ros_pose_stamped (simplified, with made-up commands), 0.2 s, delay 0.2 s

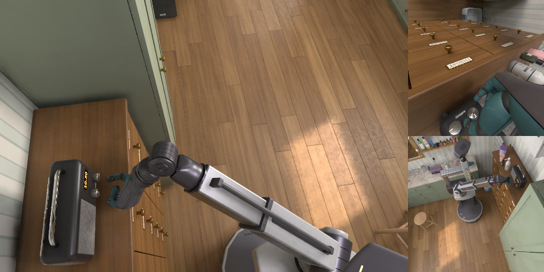R 324 654 1398, 37 83 -42, -84 10 -54, 19, tips 15 21 122, 15 74 123, 7 36 86, -9 32 78, -18 32 69. Camera 88 426 2205, 41 -7 -91, -15 -99 1
pose: {position: {x: 0.3239, y: 0.6536, z: 1.3980}, orientation: {x: -0.655, y: 0.529, z: 0.138, w: 0.522}}
gripper: {position: 0.0195}
thumb: {thumb_x: 0.0147, thumb_y: 0.0207, thumb_z: 0.1217}
index: {index_x: 0.0146, index_y: 0.0741, index_z: 0.1227}
middle: {middle_x: 0.0067, middle_y: 0.0363, middle_z: 0.0857}
ring: {ring_x: -0.0087, ring_y: 0.0316, ring_z: 0.0775}
little: {little_x: -0.0181, little_y: 0.0322, little_z: 0.0692}

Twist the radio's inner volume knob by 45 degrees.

pose: {position: {x: 0.3177, y: 0.6520, z: 1.3984}, orientation: {x: -0.663, y: 0.488, z: 0.082, w: 0.562}}
gripper: {position: 0.0196}
thumb: {thumb_x: 0.0148, thumb_y: 0.0207, thumb_z: 0.1217}
index: {index_x: 0.0144, index_y: 0.0741, index_z: 0.1227}
middle: {middle_x: 0.0066, middle_y: 0.0362, middle_z: 0.0873}
ring: {ring_x: -0.0085, ring_y: 0.0315, ring_z: 0.0778}
little: {little_x: -0.0180, little_y: 0.0322, little_z: 0.0702}
